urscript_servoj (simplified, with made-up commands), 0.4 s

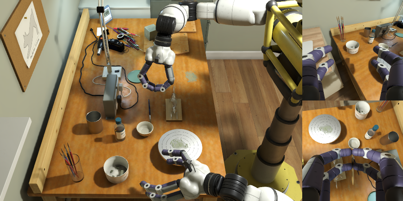R joints 75 36 -62 106 79 -82 86, 744 -104 222, 25 41 -88, 92 -38 9, 0, tips 29 -13 210, 29 10 210, -29 13 211, -29 -13 211. L joints 21 48 -10 114 -108 52 -104, 807 365 193, 70 -59 -41, -64 -77 0, 151, tips 29 88 234, 29 -89 234, -29 -88 234, -29 89 234. Torso joints 589. Camera 944 1108 1387, -11 -70 -71, -99 17 -1
right: servoj([1.3112, 0.6271, -1.0866, 1.8434, 1.3868, -1.4390, 1.5076])
right: rq_move(255)
right: set_thumb([0.029, -0.013, 0.210])
right: set_index([0.029, 0.010, 0.210])
right: set_middle([-0.029, 0.013, 0.211])
right: set_ring([-0.029, -0.013, 0.211])
left: servoj([0.3587, 0.8405, -0.1804, 1.9819, -1.8877, 0.9135, -1.8212])
left: rq_move(63)
left: set_thumb([0.029, 0.088, 0.234])
left: set_index([0.029, -0.089, 0.234])
left: set_middle([-0.029, -0.088, 0.234])
left: set_ring([-0.029, 0.089, 0.234])
set_torso([0.589])

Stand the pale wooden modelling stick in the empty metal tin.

right: servoj([1.2876, 0.5842, -1.0532, 1.6884, 1.3171, -1.2699, 1.4840])
right: set_thumb([0.029, -0.012, 0.209])
right: set_index([0.029, 0.009, 0.210])
right: set_middle([-0.029, 0.010, 0.210])
right: set_ring([-0.029, -0.010, 0.210])
left: servoj([0.3542, 0.8398, -0.1794, 1.9804, -1.8848, 0.9093, -1.8272])
left: rq_move(64)
left: set_index([0.029, -0.088, 0.234])
left: set_ring([-0.029, 0.088, 0.234])
set_torso([0.591])
